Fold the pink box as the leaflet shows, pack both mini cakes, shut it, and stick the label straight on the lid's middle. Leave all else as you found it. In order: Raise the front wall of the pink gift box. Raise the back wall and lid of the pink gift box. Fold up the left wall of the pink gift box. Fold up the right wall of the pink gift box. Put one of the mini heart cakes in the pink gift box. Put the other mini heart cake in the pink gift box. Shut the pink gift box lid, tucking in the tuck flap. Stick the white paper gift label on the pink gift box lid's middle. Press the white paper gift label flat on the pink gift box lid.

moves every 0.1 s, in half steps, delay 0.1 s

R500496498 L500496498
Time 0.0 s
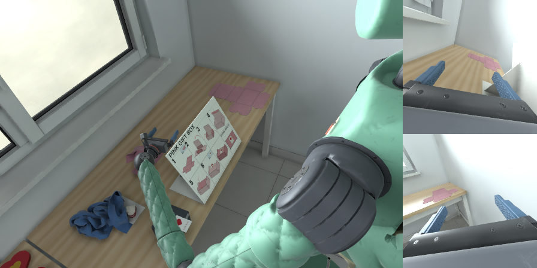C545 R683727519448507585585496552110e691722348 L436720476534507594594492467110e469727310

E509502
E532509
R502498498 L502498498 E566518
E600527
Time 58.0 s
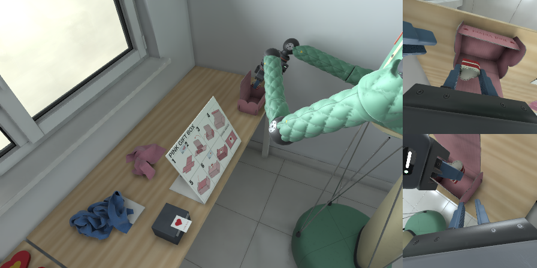C545 R578732583445582483470500596024e709711519 L558732570472593522449505414043e564692431

hold
hold
L498496494
hold
hold
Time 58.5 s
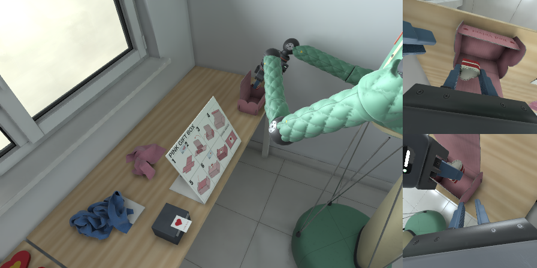C545 R578733583445582483470500596024e709711519 L558732569472593522449505414043e564692431

hold
B500503498
B501514490
B502528479
B503538472
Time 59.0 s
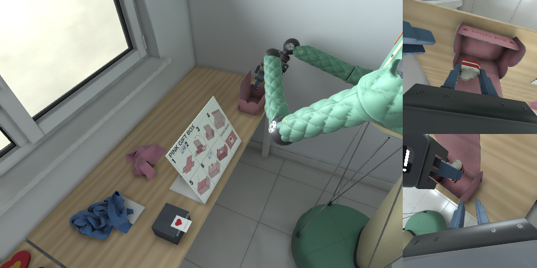C545 R579733583445582483471500596024e709711517 L559732569472593522448505415043e563692430

B503537474
B502525483
hold
hold
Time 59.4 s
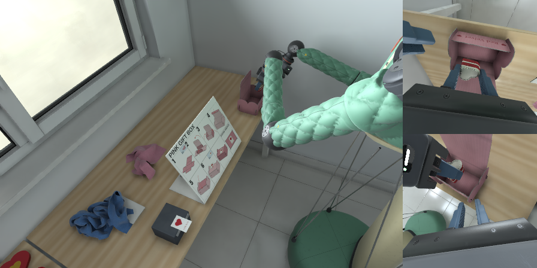C545 R581731575445582488478499598024e708711503 L560731563474593525443506418043e557692426

hold
hold
hold
hold
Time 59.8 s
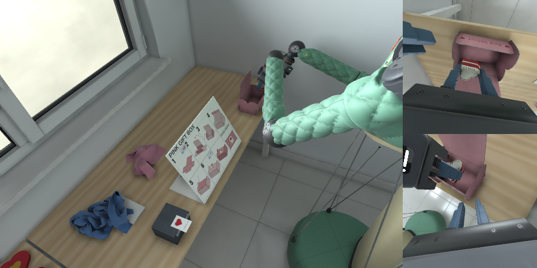C545 R583733578444582487478501598024e708711503 L563733566473593524442505418043e557692427

hold
hold
hold
hold
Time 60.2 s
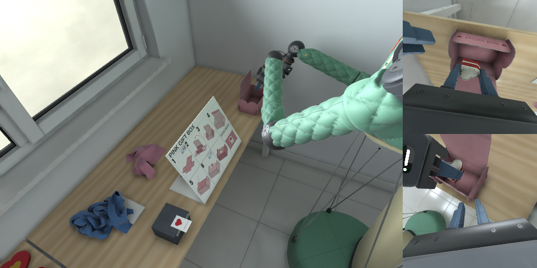C545 R582732576444582488478500598024e708711503 L561732564474593525443505418043e557692426

L498512507500496500500
L493528513500492500500
L491554518500490500500
L494572518500490500500
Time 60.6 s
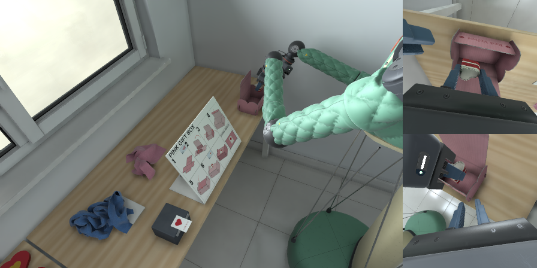C545 R583733577444582487478500598024e708711503 L561735567473593523445505417043e558691428

L497584513
R500496497 L500584503e525496521
L500570497e517496515
L499552496e516496513
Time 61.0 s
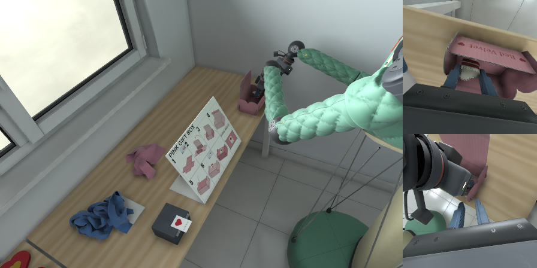C545 R582733577444582487478500598024e708711503 L560752570472593522449505414043e564692432

L500530497e514496514
L500516497e509494514
L500504497e506492513
hold
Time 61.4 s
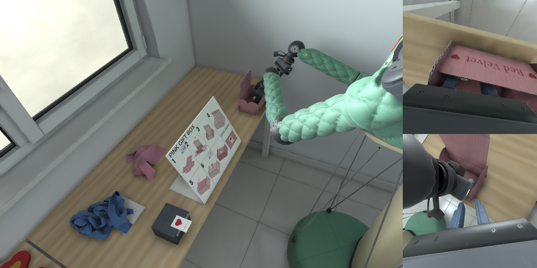C545 R582732577444582487478500598024e708711503 L560761570472593522449505414043e566692432

hold
hold
L500496497501500502514
hold
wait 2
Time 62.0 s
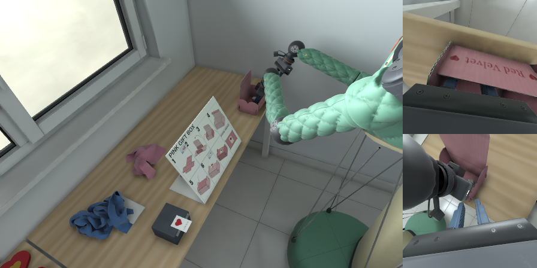C545 R582732577444582487478500598024e708711503 L560761570471593522448505414043e566692432

hold
hold
hold
hold
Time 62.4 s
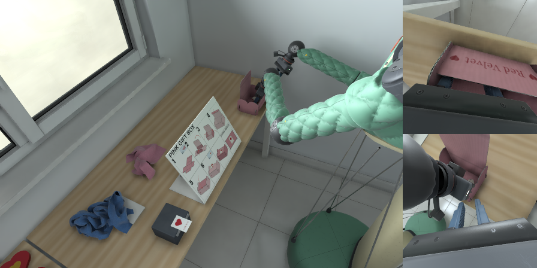C545 R582732577444582487478500598024e708711503 L560761570471593523448505414057e566692432

L500492497
L500482497
L500464497
L500440497502498499500
L499420493
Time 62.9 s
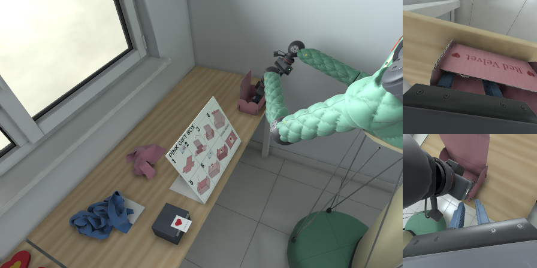C545 R582732577444582487478500598024e708711503 L560758570471593523448505414057e565692431

L498406488e477488503
L493412472500498500500
L485426450498496501500
L478448422497492500500
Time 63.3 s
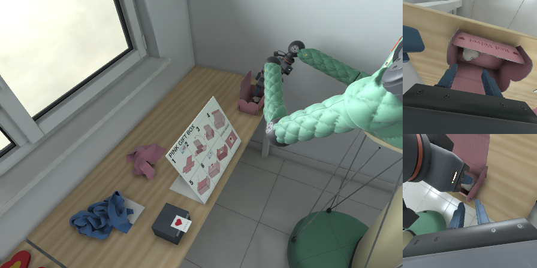C545 R582732577444582487478500598024e708711503 L559741568471593523449506414057e560692429

L474468405500490500500
L468480392500488500500e466528420
L466484386497488500500
L465484384497488500500
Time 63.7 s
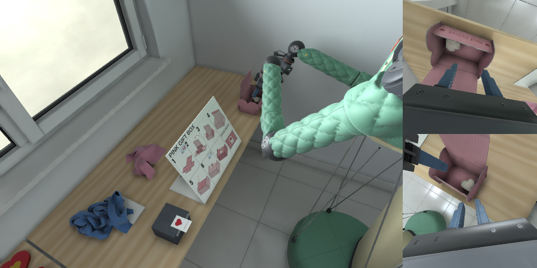C545 R582732577444582487478500598024e708711503 L554733550470593521455506411057e553698414

L466486383499488498500
L468486384500488500500e474520411
L466486383498488501500e472514409
L466486386498490501500e476510414
